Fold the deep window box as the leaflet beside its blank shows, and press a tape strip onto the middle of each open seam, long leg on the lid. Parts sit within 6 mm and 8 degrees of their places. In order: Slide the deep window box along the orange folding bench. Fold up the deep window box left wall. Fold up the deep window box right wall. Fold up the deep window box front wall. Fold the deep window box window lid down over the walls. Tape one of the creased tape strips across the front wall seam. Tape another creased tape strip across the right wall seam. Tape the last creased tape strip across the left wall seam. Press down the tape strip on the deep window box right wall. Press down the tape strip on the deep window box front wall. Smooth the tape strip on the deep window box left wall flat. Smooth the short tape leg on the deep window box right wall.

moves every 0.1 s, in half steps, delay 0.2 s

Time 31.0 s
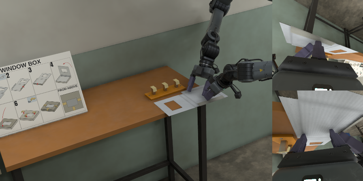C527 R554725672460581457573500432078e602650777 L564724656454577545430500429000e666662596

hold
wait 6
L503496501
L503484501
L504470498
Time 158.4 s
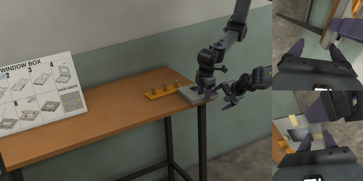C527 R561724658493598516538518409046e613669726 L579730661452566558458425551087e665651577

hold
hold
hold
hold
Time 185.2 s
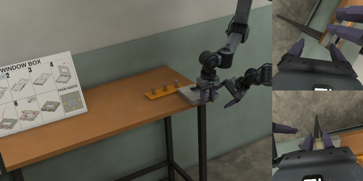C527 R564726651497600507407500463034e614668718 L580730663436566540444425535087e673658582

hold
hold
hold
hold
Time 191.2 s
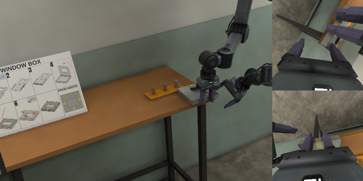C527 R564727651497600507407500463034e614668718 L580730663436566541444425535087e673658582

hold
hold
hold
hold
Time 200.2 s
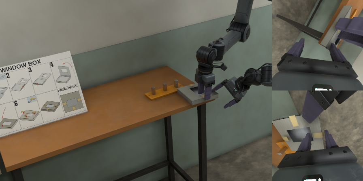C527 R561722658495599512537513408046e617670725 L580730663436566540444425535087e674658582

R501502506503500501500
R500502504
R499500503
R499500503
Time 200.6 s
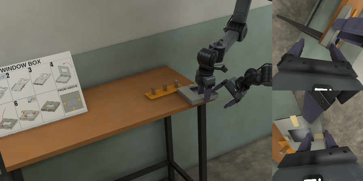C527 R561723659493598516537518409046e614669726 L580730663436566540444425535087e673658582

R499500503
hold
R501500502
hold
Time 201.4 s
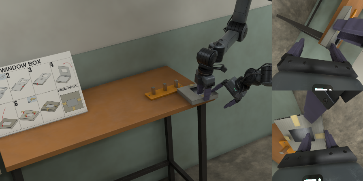C527 R561723659493599516537517409047e614669726 L580730663436566540444425535087e673658582

hold
hold
R501500502
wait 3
R499500503
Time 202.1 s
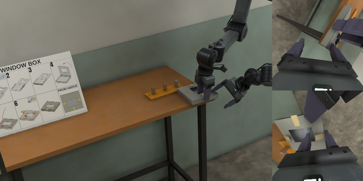C527 R561723660493599516537517409047e614669727 L580730663436566540444425535087e673658582

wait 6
R501500502
R503500501
R502500499
R501500497
R503500497
R504500494
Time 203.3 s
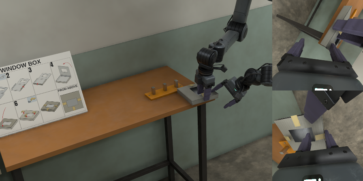C527 R561723660493598516536517409046e614669727 L580730663436566540444425535087e673658582

hold
R501500497
hold
hold
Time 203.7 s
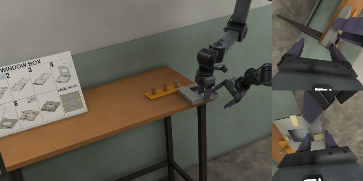C527 R561723658493598516537517409046e614669726 L580730663436566540444425535087e673658582

hold
R501492497
R502482495
R500476489493498510500
R495476485486496517500
R494486483487498510500
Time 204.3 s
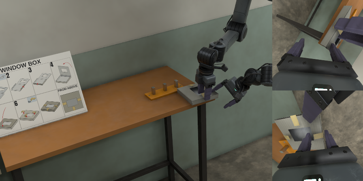C527 R561721658493598516537517409046e613669726 L580730663436566540444425535087e673658582

R495496480492500501500
R498504481495500498500
R499510492
R499512498
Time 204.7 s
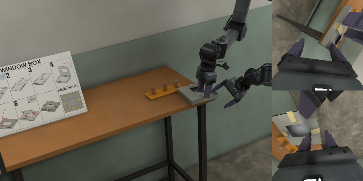C527 R560718654486599507537512408046e614669728 L580730663436566540444425535087e674658582

R500512500
R501510502
R501508502498500501500
hold
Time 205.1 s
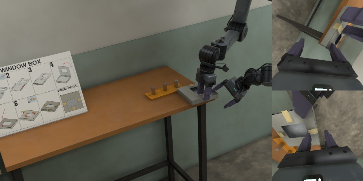C527 R560720653486599507537511408046e614669726 L580730663436566540444425535087e673658582

R501504502
hold
hold
hold
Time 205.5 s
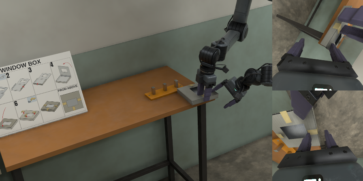C527 R560722653486599506537511408046e615669727 L580730663436566540444425535087e673658582

R500502500
hold
hold
hold
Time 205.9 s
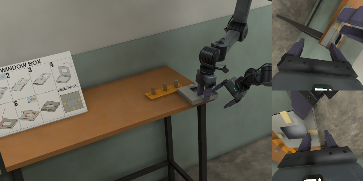C527 R560722653486599506537511408046e615669727 L580730663436566540444425535087e673658582

R502502499
R502504499
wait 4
R500502500
hold
R502500499
R503498501
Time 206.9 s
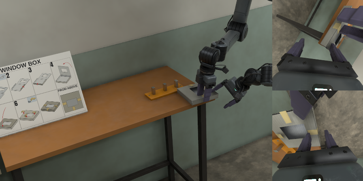C527 R559722653486599506537511408046e615669727 L579730663436566540444425535087e674658582

R501496502
R500492500
R500490500
R501486502
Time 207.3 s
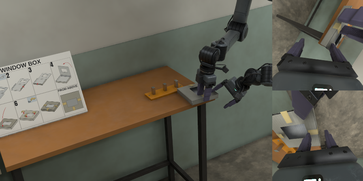C527 R559721653486599506537511408046e615669727 L579730663436566540444425535087e673658582

R502486505
R504492505
R503498501
hold
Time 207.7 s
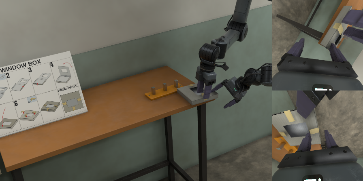C527 R560718654486599506537510408046e615669728 L579730663436566540444425535087e673658582

hold
R502500504497524499489
R502500505495552498500
R503498507494574496500
R504498509491590495500
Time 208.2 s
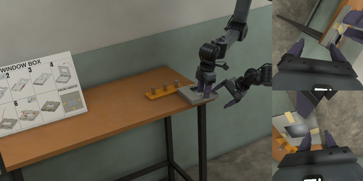C527 R560718654487599506524509403046e615669727 L579730663436566540444425535087e673658582

R505498511491596495500
R505500511491596495500
R504498509492596497500
R504498509492594497500
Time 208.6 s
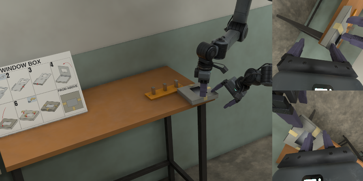C527 R560718656494600506466504406035e615669726 L580730663436566540444425535087e673658582

R501500508492580497500
R502500505495560498500
R503500503497534499500
hold
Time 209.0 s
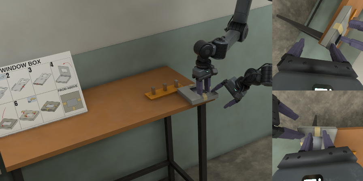C527 R561717658499600501414500450035e615669725 L579730663436566540444425535087e673658582

hold
R500500500
hold
hold
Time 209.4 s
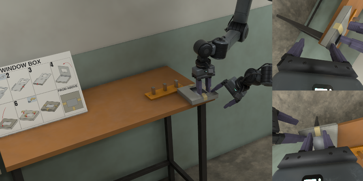C527 R561717658500600500407500463035e615669725 L580730663436566540444425535087e673658582

R500510500
R502518499500498500500
R502520499
R500516500
R500508500
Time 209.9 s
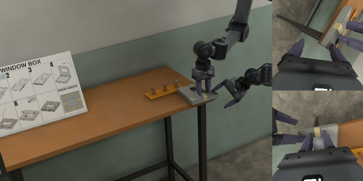C527 R561719658500600500407500462035e616669724 L580730663436566540444425535087e673658582

hold
hold
R500500500500500500481
hold
hold
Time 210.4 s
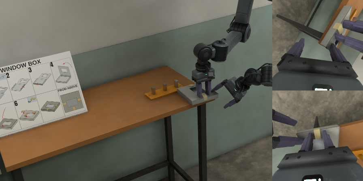C527 R561721658500600500407500462035e617670723 L580730663436566540444425535087e673658582

hold
hold
hold
hold
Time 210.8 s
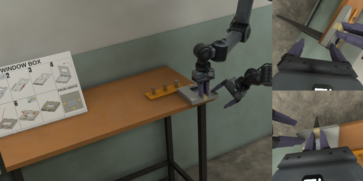C527 R561721658500600500407500462018e617670723 L580730663436566540444425535087e673658582

R502500499500500500497
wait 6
R503498497505500502500
R503498497511500504500
R502498499513500505500
R503498501512500503500
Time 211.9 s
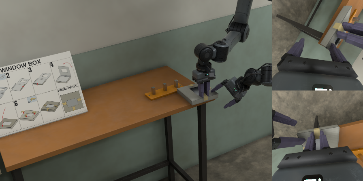C527 R561721658499600503407500462018e616669724 L580730663436566540444425535087e674658582

hold
R500498500
R502496499
R500496500497500499500
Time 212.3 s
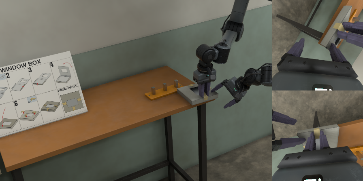C527 R561721658496599510407500462018e609668725 L580730663436566540444425535087e674658582

hold
R503500501
hold
hold
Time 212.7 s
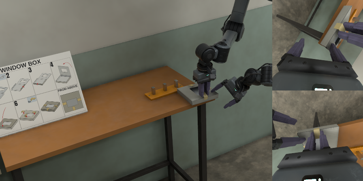C527 R561720658497600509407500462018e610668725 L580730663436566540444425535087e673658582

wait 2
R501492497497500499500
R504482494495500498500
R504476489489500496500
R504476489487500495500
R505484491
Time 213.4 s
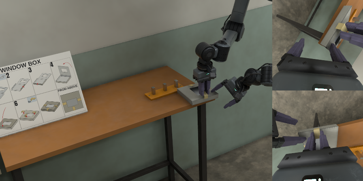C527 R562718657498600507407500462018e610668725 L580730663436566540444425535087e673658582

R503496497497500499500
R499512503
R499526507
R500530509
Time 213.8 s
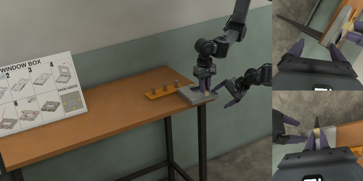C527 R562714655500600500407500462018e612669724 L580730663436566540444425535087e673658582

R499524507
R498516505
R500510504
hold
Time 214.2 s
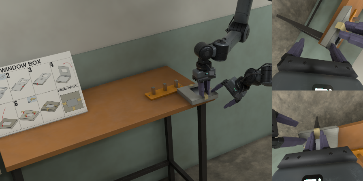C527 R562720657500600500407500462018e616669723 L580730663436566540444425535087e673658582

R500502500
hold
hold
hold
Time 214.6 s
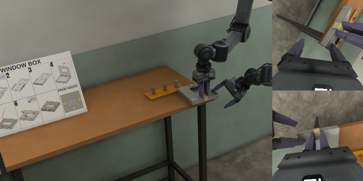C527 R561721657500600500407500462018e617669723 L580730663436566540444425535087e673658582

R501498502
hold
R499500503
hold
R501500502
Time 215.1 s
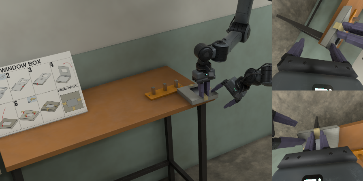C527 R561721658500600500407500462018e617669723 L580730663436566540444425535087e673658582

hold
hold
hold
R501502502
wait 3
